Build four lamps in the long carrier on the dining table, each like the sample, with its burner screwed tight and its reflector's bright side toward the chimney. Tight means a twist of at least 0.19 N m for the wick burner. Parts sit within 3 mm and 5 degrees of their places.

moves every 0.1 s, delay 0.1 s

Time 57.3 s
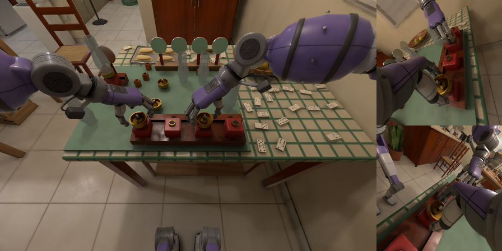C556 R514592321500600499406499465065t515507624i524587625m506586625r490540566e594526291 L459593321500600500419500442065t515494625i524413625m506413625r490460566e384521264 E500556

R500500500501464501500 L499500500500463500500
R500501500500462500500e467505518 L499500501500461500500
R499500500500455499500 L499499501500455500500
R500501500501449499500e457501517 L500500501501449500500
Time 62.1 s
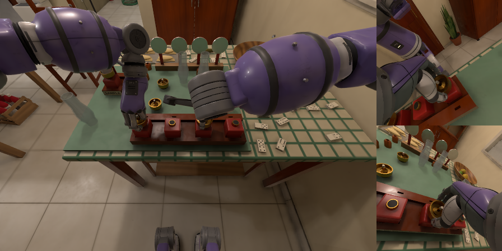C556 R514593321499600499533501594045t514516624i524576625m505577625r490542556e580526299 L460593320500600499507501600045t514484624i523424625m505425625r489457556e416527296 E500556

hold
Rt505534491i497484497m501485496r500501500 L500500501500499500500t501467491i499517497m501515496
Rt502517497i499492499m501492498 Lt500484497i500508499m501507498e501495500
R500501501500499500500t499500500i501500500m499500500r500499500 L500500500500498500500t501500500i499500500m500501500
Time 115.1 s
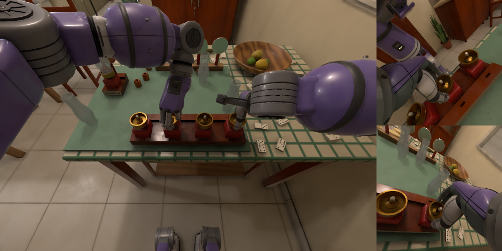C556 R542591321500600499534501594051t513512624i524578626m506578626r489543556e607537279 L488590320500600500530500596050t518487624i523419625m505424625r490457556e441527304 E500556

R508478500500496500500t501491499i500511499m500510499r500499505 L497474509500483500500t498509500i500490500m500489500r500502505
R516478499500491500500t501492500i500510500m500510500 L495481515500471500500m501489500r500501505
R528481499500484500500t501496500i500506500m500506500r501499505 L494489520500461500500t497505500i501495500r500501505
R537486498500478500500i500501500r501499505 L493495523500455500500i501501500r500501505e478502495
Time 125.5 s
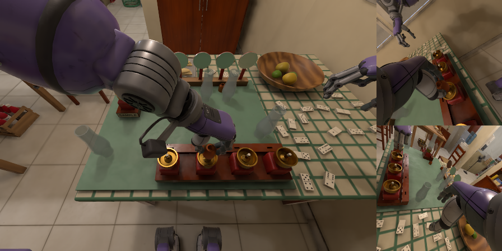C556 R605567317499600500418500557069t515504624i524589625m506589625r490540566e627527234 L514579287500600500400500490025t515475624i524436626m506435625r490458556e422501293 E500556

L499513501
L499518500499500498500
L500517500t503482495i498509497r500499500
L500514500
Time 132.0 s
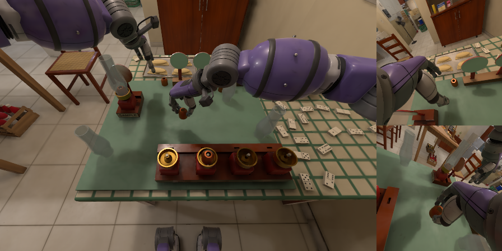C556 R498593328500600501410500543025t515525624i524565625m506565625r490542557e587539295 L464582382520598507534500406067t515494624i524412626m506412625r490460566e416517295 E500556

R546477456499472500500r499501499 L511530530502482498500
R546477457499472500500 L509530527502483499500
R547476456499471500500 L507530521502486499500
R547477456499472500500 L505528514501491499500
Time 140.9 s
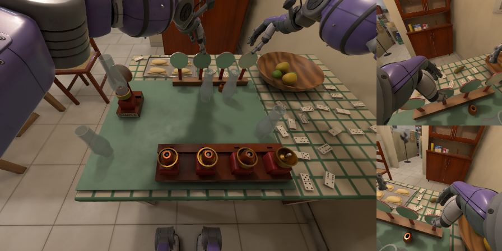C556 R565571396458590509506492600045t514517625i524576625m506577626r490540566e591529293 L515571395542590509506507400044t515483625i524424626m507424625r490459566e454518304 E500556

R500508500t501504500i500497500m500497500 L500508500t500497500i500504500m500503500
R500517499t501506500i500495500m500494500 L499517500t500495500i500506500m500505500
R500522500500499500500 L500522500t500495500i500506500
R500521500t500505500i500495500m500494500 L500521500t500495500i500506500m500505500
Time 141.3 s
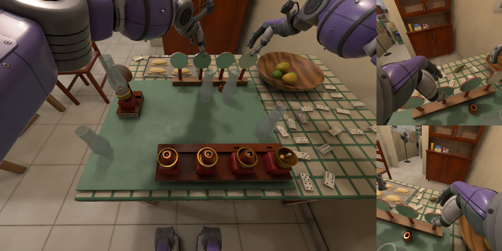C556 R565574396458590510506492600039t515520625i524574625m506574626r490540566e591531293 L515574395542590509506507400039t515480625i524427626m507426625r490459566e455520305 E500556

R500516500t500505500i500495500m500494500 L500516500t500496500i500506500m500505500
R500511500t500505500i500495500m500494500 L499510500t500495500i500506500m500505500
Rt500505500i500495500m500494500 L500505500t500495500i500506500m500505500
Rt500505500i500495500m500494500 Lt500495500i500506500m500505500
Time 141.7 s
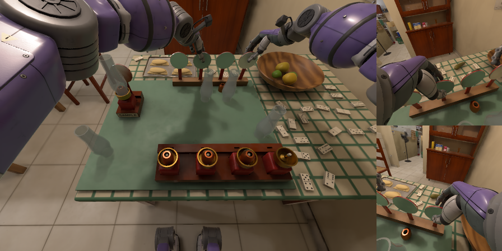C556 R565581396458590509505492600026t515526625i524568625m506566626r490540566e590535294 L515581395542590509506508400027t515475625i524434626m507432625r490459566e455524305 E500556

Rt500505500i500495500m500494500 Lt500495500i500506500m500505500
Rt500505500i500495500m500494500 Lt500495500i500507500m500505500
Rt500505500i500495500m500494500 Lt500495500i500507500m500505500
Rt499505500i500495500m500494500 L500500500t500495500i500507499m500505500
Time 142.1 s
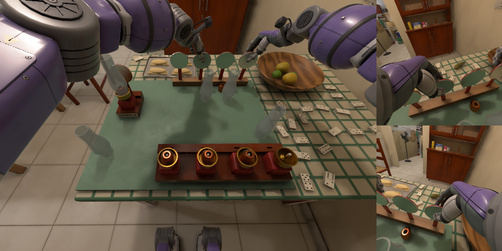C556 R565581396458590509505492600015t515531625i524562625m506560626r490540566e590535294 L515581395542590509506508400015t515470625i524441626m507438625r490459566e455525305 E500556

Rt499506500i500495500m500494500 Lt500495500i500506499m500505500
Rt500506500i500495500 Lt500495500m500505500
Rt500506500i500494500 Lt500494500m500505500
Rt500502499i500497500m500498499 Lt500498499m500503500
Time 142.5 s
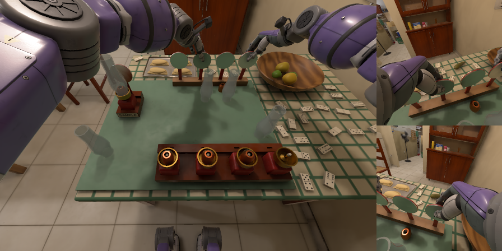C556 R565581396458590509505492600002t515537625i524556626m506553626r490540566e590535294 L515581395542590509506508400002t515464625i524449625m507445625r490459566e455524305 E500556

Rt500505498i499499499m500495498r500500499 Lt500495498i499503499m499501499
Rt501510496i499498498m500493496r500500497 Lt500491497i498505498m499502498r500500498
Rt501513495i499497498m499493496 Lt501488496i498506498m499503498r500500497
Rt501512496r500500497
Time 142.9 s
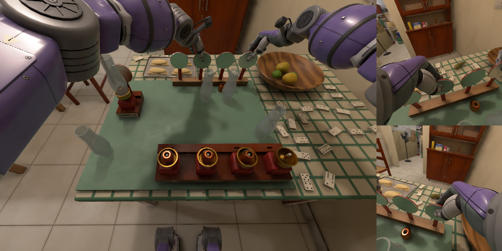C556 R565581396458590509505492600000t515539625i523553625m507552626r490540565e590535294 L515581395542590509506508400000t515462624i524449625m506447625r490459565e455524305 E500556

Ri499496498m499492496r500500497 Li498507497m500504498r500500497
L500499500r500500497
Ri499496499r500500497 L500496500
R500499500 L500490500r500499497
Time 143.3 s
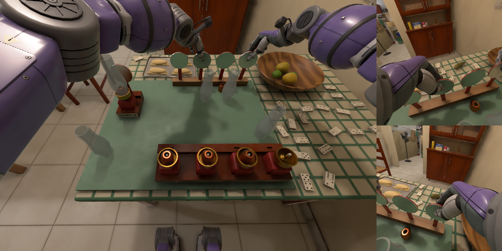C556 R565581396458590509505492600000t515540624i523553624m507552626r490540561e590535294 L515581395542590509506507400000t515461624i523449625m506447625r490459561e455524305 E500556

R500494499i499497499r500501497 L500482499
R500486499 L500475498
R501473497 L503469492r500499498
R501464494r500501498 L506467486
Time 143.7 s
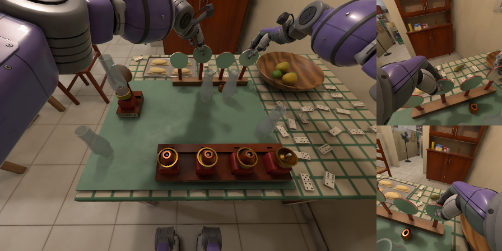C556 R565578396458590509505492600000t515539624i523553625m507552626r490541558e591534293 L515573395542590510506508400000t515461624i523449625m506447625r490458558e454521304 E500556

R503460485e520476486 L508469482500501500500
R504467478499499500500e523478483 L508478482r500499499
R505476479 L507485485500501500500
R503486486 L504491491
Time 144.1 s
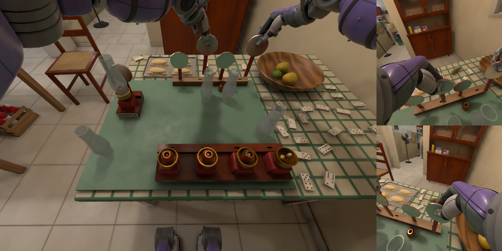C556 R567563390458590509504492600000t515540624i523554625m507551625r490542556e598525288 L518562388542590509505508400000t515461624i523449625m506447625r490457556e450510303 E500556

R501493493 L501496496
R500498498
hold
hold
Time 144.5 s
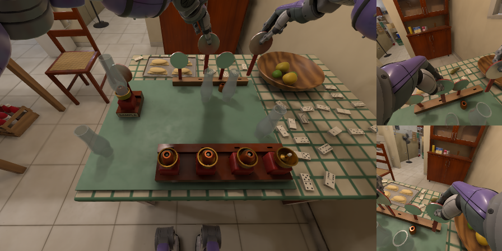C556 R567560387458590509504492600000t515540624i523554625m507551625r490542556e602523285 L519560386542590509505508400000t515461624i523449625m506447625r490457556e449507302 E500556

hold
B499505500
B498513501
B497521502
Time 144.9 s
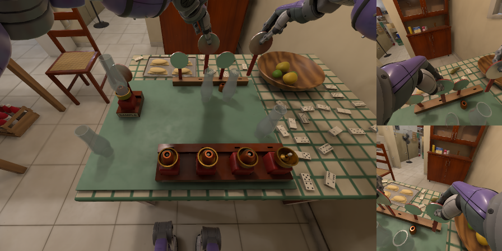C556 R567560387458590508504493600000t515540624i523554625m507551625r490542556e601523285 L518560386542590509505508400000t515461624i523449625m506447625r490457556e449508302 E500556

B497526502
B497528502
B498523501
B498515501
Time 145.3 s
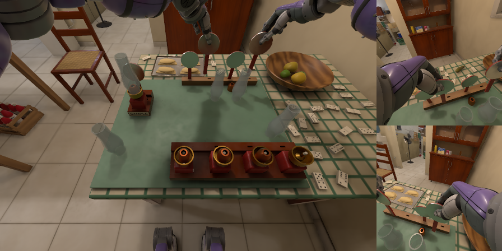C556 R567560387458590508504493600000t515540624i523554625m507551625r490542556e603523285 L519560386542590509505508400000t515461624i523449625m506447625r490457556e451508302 E500556

hold
hold
hold
hold
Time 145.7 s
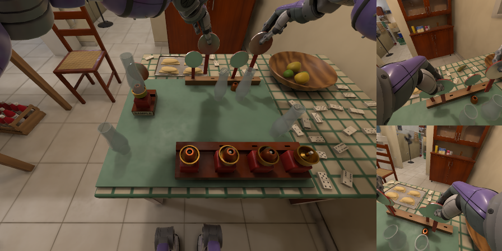C556 R567560387458590508504493600000t515540624i523554625m507551625r490542556e601523285 L519560386542590509505508400000t515461624i523449625m506447625r490457556e449508302 E500556

Rt499511496i500497499r500501500
hold
hold
L500492499
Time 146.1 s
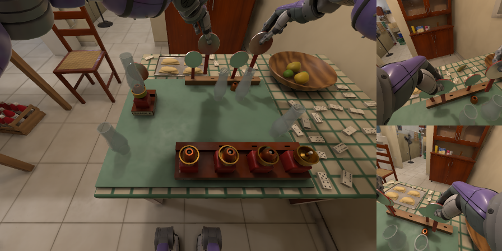C556 R567560387458590508504493600000t515540624i524554625m507551625r490543556e602523285 L519560386542590509505508400000t515461624i523449625m506447625r490457556e449508302 E500556

L501483498
L502471496
L504464490
L510459476e497470490
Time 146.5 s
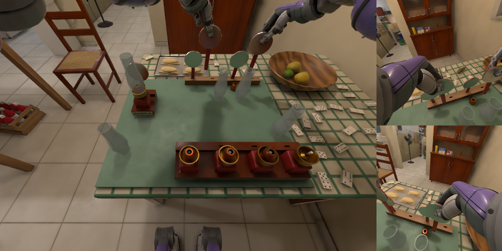C556 R567560387458590508504493600000t515540624i524554625m507551625r490543556e602523285 L519552385542590509505508400000t515461624i523449625m506447625r490457556e449505301 E500556

L517462461499499500500e494467486
L523475448498498500500e492478490
L527490440e491491495
L528505439499498500500e497495497
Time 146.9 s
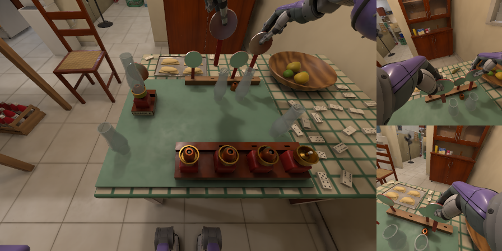C556 R567560387458590508504493600000t515540624i524554625m507551625r490543556e602523285 L527539367542590509507507400000t515461624i523449625m506447625r490457556e446494297 E500556

L528513438499498500500e504499500
L529518436e510502502
L528521439498499500500
L528523439498499500500
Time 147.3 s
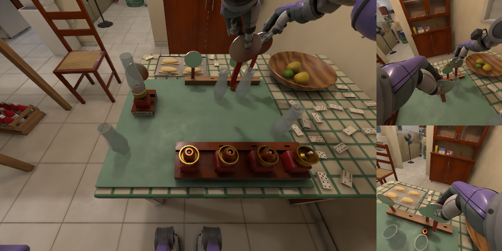C556 R567560387458590508504493600000t515540624i524554625m507551625r490543556e602523285 L539544342542590510509506401000t515461624i523449625m506447625r490457556e446493296 E500556

L528524438498498501500e532496498
L527525440e537498497
L525526443499499500500e537514503
L521525452499499500500e533530509
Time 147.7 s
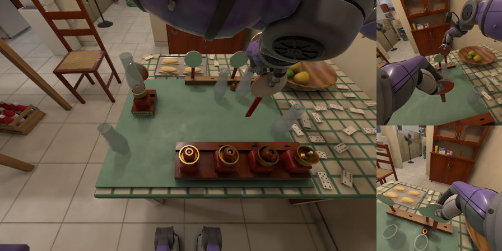C556 R567560387458590508504493600000t515540624i524554625m507551625r490543556e602523285 L550554317541591509511505401000t515461624i523449625m506447625r490457556e459492296 E500556

L517524463498499500500e527536510
L510520479e518534508
L504517491e508529507
L500509499e501515504
